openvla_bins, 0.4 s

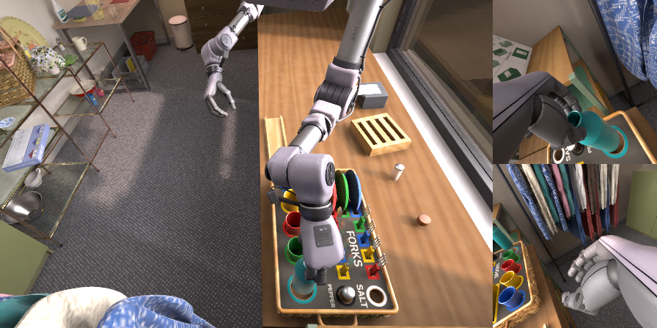R -66 -197 928, 63 75 20, -70 66 -29, 26, tips 15 26 125, 22 67 125, 5 67 125, -13 68 122, -33 68 109. L 138 222 566, 8 64 77, -10 -76 64, 22, tips 14 -29 124, 22 -66 125, 5 -67 125, -12 -43 56, -28 -40 51. Base. Camera 851, -9 -64 -77

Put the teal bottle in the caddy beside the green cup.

128 128 128 128 128 128 69 128 128 128 128 128 128 128 128 128 128 128 128 128 128 128 128 138 137 130 129 129 20 128 128 128 128 128 128 128 128 128 128 128 128 128 128 128 128 128 128
